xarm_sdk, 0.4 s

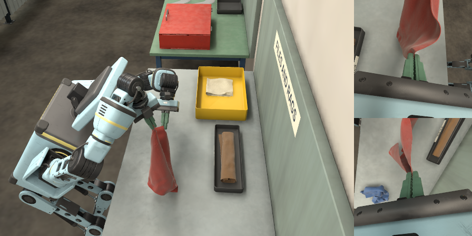R 500 -183 400, 27 12 -96, 76 58 29, 2. L 512 11 216, -5 -70 -71, -99 11 -3, 2. Base. Camera 704 -1144 1276, -9 75 -65, 100 9 -3
right.set_servo_cartesian([500.0, -182.5, 400.4, 163.4, 3.7, 126.1])
right.set_gripper_position(15)
left.set_servo_cartesian([512.4, 11.4, 216.1, -177.2, -44.8, -98.0])
left.set_gripper_position(14)
base.move(0.0, 0.0, 0.0)

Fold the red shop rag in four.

right.set_servo_cartesian([487.3, -178.8, 390.7, 163.2, -5.2, 118.5])
right.set_gripper_position(10)
left.set_servo_cartesian([496.7, 44.9, 243.3, -176.4, -42.2, -95.7])
left.set_gripper_position(0)
base.move(0.0, -0.1, 0.0)
